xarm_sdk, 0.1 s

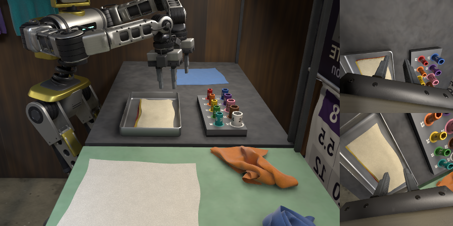R 525 -122 128, 10 3 -99, 99 12 10, 36. L 501 59 129, 9 3 -100, 99 12 9, 36. Base. Camera 949 -1087 507, -36 83 -42, 92 40 1
right.set_servo_cartesian([524.7, -122.1, 127.6, 174.1, -1.1, 97.1])
right.set_gripper_position(279)
left.set_servo_cartesian([501.4, 59.0, 128.8, 174.6, -1.0, 97.0])
left.set_gripper_position(280)
base.move(0.0, 0.0, 0.0)

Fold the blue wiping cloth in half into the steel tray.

right.set_servo_cartesian([541.7, -91.7, 127.7, 176.1, -0.9, 93.1])
right.set_gripper_position(318)
left.set_servo_cartesian([532.1, 89.6, 128.6, 176.3, -0.8, 93.0])
left.set_gripper_position(319)
base.move(0.0, 0.1, 0.0)
